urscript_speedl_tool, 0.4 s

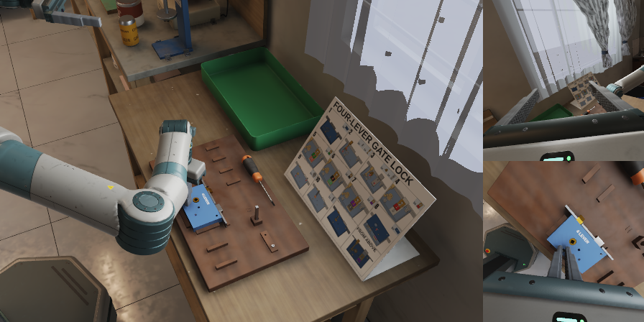R -166 1065 862, 0 100 0, 90 0 -44, 8. L -358 613 1145, 99 7 -14, -15 12 -98, 128. Base. Camera 1125, 0 72 69, 100 0 0

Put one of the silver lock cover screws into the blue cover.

speedl(in_tool([0.000, 0.000, 0.001, 0.00, 0.00, 0.52]), a=5) # right
rq_move(254) # right
speedl(in_tool([0.000, 0.000, 0.000, 0.00, 0.00, 0.00]), a=5) # left
rq_move(0) # left
set_base([0.000, 0.000, 0.000])
